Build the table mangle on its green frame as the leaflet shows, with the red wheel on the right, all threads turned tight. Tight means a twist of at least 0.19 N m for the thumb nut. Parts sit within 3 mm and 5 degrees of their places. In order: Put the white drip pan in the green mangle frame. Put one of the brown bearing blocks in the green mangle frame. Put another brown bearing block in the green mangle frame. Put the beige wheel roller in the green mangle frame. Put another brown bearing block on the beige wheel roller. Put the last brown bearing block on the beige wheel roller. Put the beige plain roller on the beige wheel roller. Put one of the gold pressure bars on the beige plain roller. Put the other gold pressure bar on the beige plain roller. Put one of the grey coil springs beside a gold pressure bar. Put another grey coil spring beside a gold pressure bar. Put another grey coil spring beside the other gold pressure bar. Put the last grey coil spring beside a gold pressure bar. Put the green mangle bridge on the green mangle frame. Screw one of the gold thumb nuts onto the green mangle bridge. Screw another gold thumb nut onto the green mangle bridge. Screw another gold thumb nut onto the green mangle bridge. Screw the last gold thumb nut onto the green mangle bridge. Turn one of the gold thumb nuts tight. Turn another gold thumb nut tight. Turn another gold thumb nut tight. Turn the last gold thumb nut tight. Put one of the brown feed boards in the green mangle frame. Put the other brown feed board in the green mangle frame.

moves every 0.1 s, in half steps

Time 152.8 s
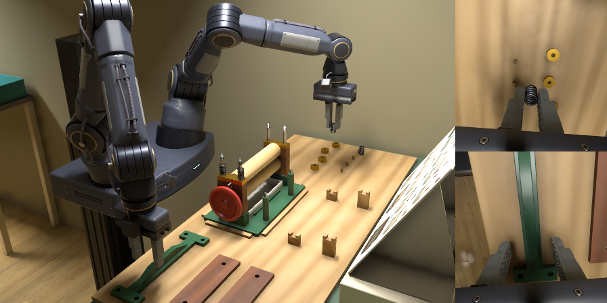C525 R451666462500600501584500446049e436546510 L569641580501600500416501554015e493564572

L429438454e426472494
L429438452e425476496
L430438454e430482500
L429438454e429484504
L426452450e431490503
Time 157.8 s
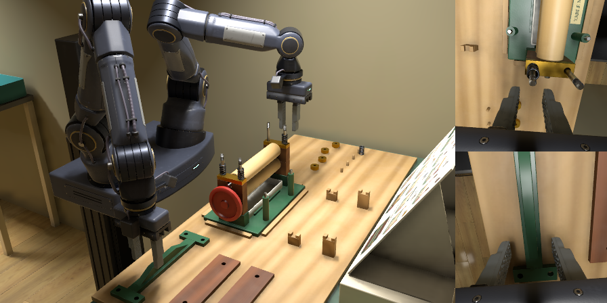C525 R450666462500600501584500446049e436546510 L537633562500600500416500554027e461559569

L568498573e568494508
L579514569e582502507
L583528560500500500503e589510506
L588534558e595518507
L585536555499500497505e594524510
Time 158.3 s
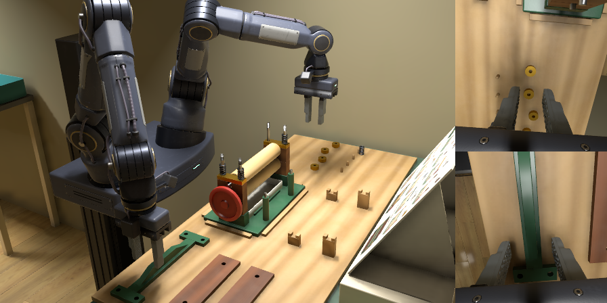C525 R451666462500600500584500446049e436546510 L556637578499600500416499555027e484560571

L587536555e594528515
L585536555501500498506e594534519
L587536555e594538524
L583536554e588542528
L583536554498500499500e586546533
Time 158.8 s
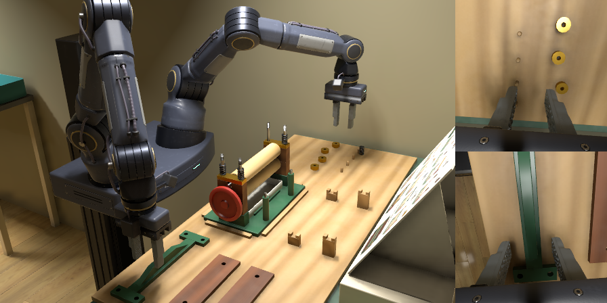C525 R451666462500600500584500446049e436546510 L583648594500600500416500554033e509569577

L581540550e582552538
L564550539499500497503e567550531
L544558528e550548520
L524554515
L508544506
